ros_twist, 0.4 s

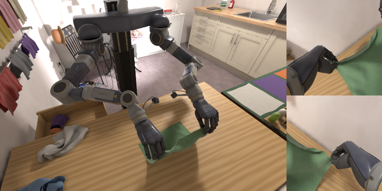R 676 -104 936, 46 5 -89, 88 11 46, 0, tips 16 43 122, 21 56 125, 4 54 124, -13 52 122, -28 53 109. L 669 133 925, 47 -4 -88, -88 8 -47, 0, tips 15 -43 123, 21 -55 125, 4 -54 124, -13 -50 122, -27 -52 109. Base. Camera 872 -241 1449, -69 28 -67, 40 92 -3

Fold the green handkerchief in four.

right_twist: {linear: {x: 0.055, y: 0.001, z: -0.043}, angular: {x: 0.00, y: 0.00, z: 0.00}}
right_gripper: {position: 0.000}
right_thumb: {thumb_x: 0.000, thumb_y: 0.000, thumb_z: 0.000}
right_index: {index_x: 0.000, index_y: 0.000, index_z: 0.000}
right_middle: {middle_x: 0.000, middle_y: 0.000, middle_z: 0.000}
right_ring: {ring_x: 0.000, ring_y: 0.000, ring_z: 0.000}
right_little: {little_x: 0.000, little_y: 0.000, little_z: 0.000}
left_twist: {linear: {x: 0.053, y: 0.002, z: -0.045}, angular: {x: 0.00, y: 0.00, z: 0.00}}
left_gripper: {position: 0.000}
left_thumb: {thumb_x: 0.000, thumb_y: 0.000, thumb_z: 0.000}
left_index: {index_x: 0.000, index_y: 0.000, index_z: 0.000}
left_middle: {middle_x: 0.000, middle_y: 0.000, middle_z: 0.000}
left_ring: {ring_x: 0.000, ring_y: 0.000, ring_z: 0.000}
left_little: {little_x: 0.000, little_y: 0.000, little_z: 0.000}
cmd_vel: {linear: {x: 0.000, y: 0.000}, angular: {z: 0.000}}
